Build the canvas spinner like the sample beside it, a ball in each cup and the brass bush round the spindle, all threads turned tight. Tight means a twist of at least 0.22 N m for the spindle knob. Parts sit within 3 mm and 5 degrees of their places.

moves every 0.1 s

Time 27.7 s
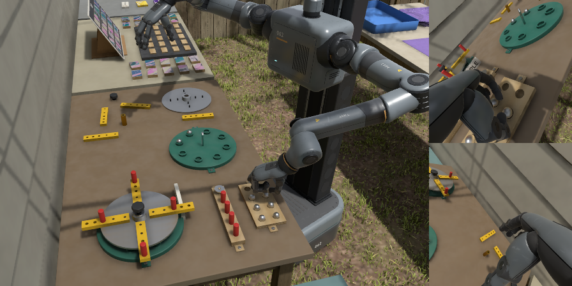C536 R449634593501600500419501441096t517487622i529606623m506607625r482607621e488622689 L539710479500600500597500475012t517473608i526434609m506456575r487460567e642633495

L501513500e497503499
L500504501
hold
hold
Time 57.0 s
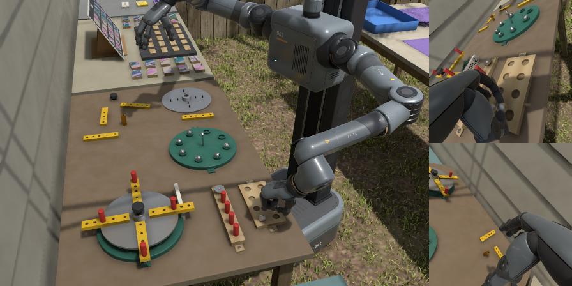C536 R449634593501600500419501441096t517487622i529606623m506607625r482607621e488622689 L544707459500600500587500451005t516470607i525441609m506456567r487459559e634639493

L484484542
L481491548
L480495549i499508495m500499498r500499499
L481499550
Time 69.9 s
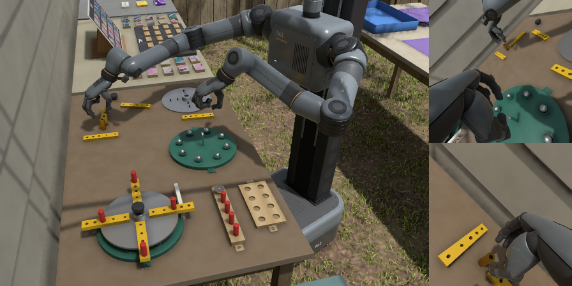C536 R391699579500600500410500457038t517519624i526574625m506574625r487540567e479651651 L495677550500600500600500501013t517474608i526434609m506456575r487460566e589653497

L511491448r500500501
L511497447
L511499446
L511500446
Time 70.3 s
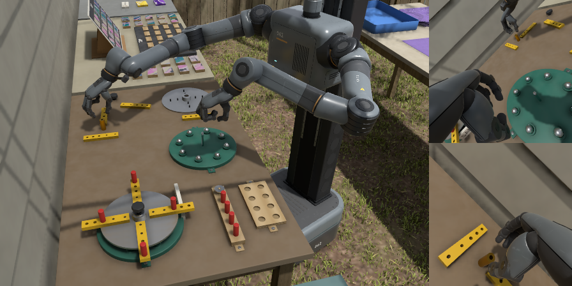C536 R391699579500600500410500457038t517519624i526574625m506574625r487540567e479651651 L499676529500600500600500501012t517474608i526434609m506456575r487460567e604649492

L511500447
L510500449
L509500457e519488498
L507499469e512491499
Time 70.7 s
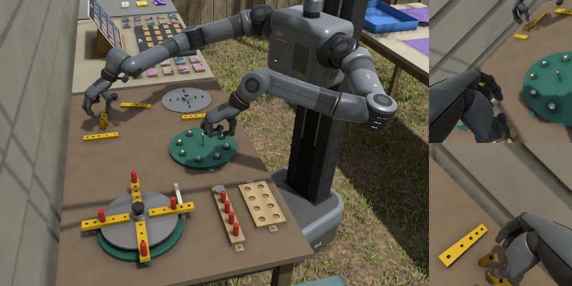C536 R391699579500600500410500457038t517519624i526574625m506574625r487540567e479651651 L504676505500600500600500501012t517474608i526434609m506456575r487460567e615645491

L503499484
hold
L500500500
hold
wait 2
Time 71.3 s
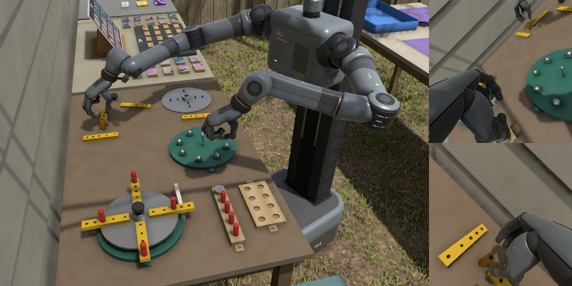C536 R391699579500600500410500457038t517519624i526574625m506574625r487540567e479651651 L504676503500600500600500501012t517474608i526434609m506456575r487460567e617644491

R502508500t500506500i499494500m500495500
R503516501
R502519501t500506500i499494500m500495500
R501517500t500505500i499494500m500495500
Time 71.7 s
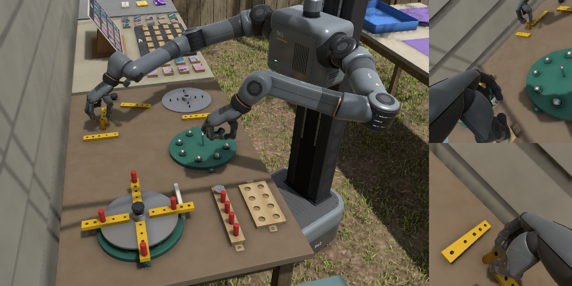C536 R391704579500600500410500457027t517525624i525568625m506569625r487540567e480653651 L504676503500600500600500501012t517474608i526434609m506456575r487460567e617644491

R501513500t500504500i499494500m500495500
R500508500t500504500i499494500m500495500
R500504500t500504500i499493500m500495500
Rt500504500i499493500m500495500
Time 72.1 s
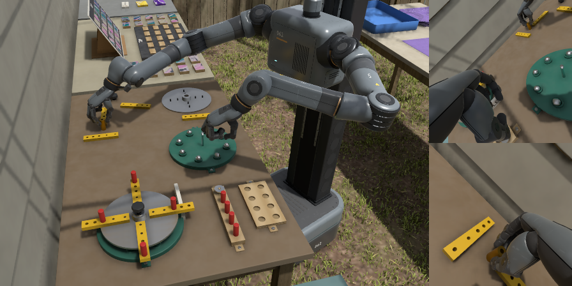C536 R391708579500600500410500457016t517530624i525561625m506563625r487540567e480655650 L504676503500600500600500501012t517474608i526434609m506456575r487460567e617644491

Rt500505500i499493499m500495500
Rt500501500i500497499m500499500
Rt501507498i500495498m500498499r500500499
Rt502513495i499493497m500496497r500500497
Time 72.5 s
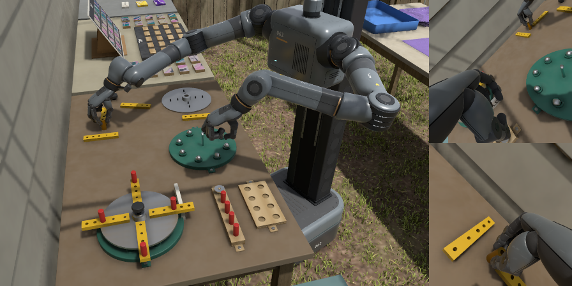C536 R392708579500600500410500457012t516530624i524558625m506561625r487540567e480655650 L504676503500600500600500501012t517474608i526434609m506456575r487460567e617644491

Rt502517495i499491497m500493497
R500497500t502516495r500500497
R500484500500499500500r500500497
R502469499500497500500t502512496m500494497r500500497
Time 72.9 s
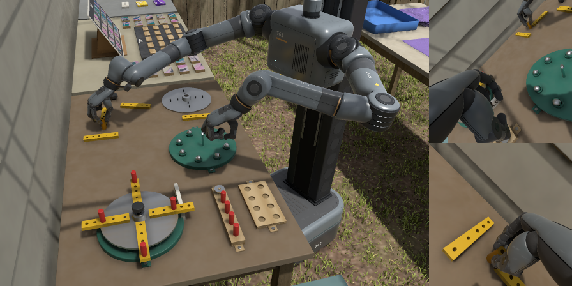C536 R391706579500600500410500456010t516532623i524558625m506560624r487540563e480654651 L504676503500600500600500501012t517474608i526434609m506456575r487460567e617644491

R512456497500494500500t502511497i499492497m500495498r500500497e495482515
R525452493500492500500t502513496i499491497r500500497e496481522
R539462489500489500500t502515496m500494498
R550476485500487500500t502515495i499491497m500493497r500501498
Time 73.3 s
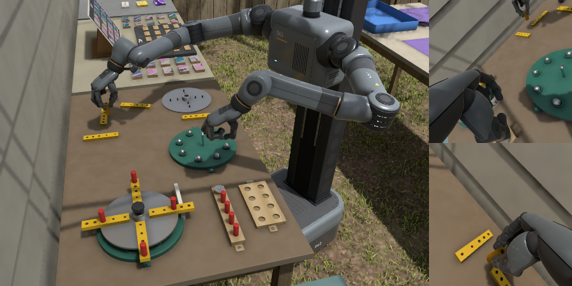C536 R399689577500600500415500448010t517532623i524558625m506560624r487540559e479648659 L504676503500600500600500501012t517474608i526434609m506456575r487460567e617644491

R556489482500486500500r500501498
R558496481500485499500
R559499482501485499500 L500500500
R559499482500484499500r500501499
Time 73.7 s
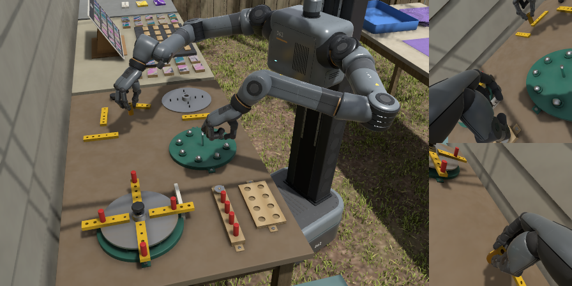C536 R426685568499600500430500429010t517532623i524558625m506560624r487541557e480649667 L504676503500600500600500501012t517474608i526434609m506456575r487460567e617644491

R558500482500484499500
R559501481500484499500e501501503
R559502481500485499500
R558500481500486499500
